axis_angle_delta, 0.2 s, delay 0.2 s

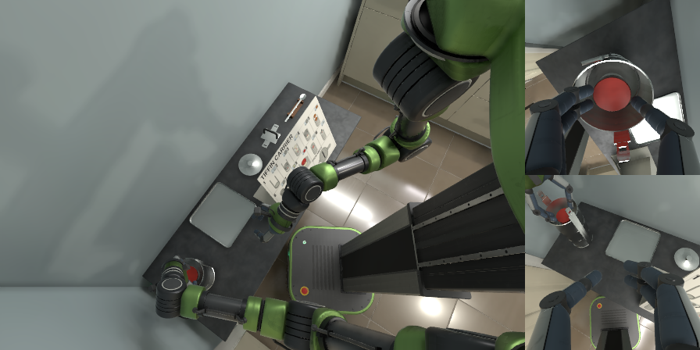R 377 -58 1082, 57 0 -82, 0 -100 0, 31, tips 0 -24 145, 12 24 147, -12 24 147. L 615 101 966, 0 1 -100, 52 -86 -1, 52, tips 0 35 146, 12 -34 147, -12 -35 147. Base. Camera 316 123 1937, 6 -38 -92, -100 -5 -4

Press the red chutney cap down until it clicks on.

right position: 0.0 0.0 0.0; gripper: 3.0; thumb: 0.0 0.0 0.1; index: 0.0 0.0 0.0; middle: 0.0 0.0 0.0
left position: 0.0 0.0 0.0; gripper: 3.7; thumb: 0.0 -0.8 0.0; index: 0.0 0.8 0.0; middle: 0.0 0.9 0.0
base: 0.0 0.0 0.0
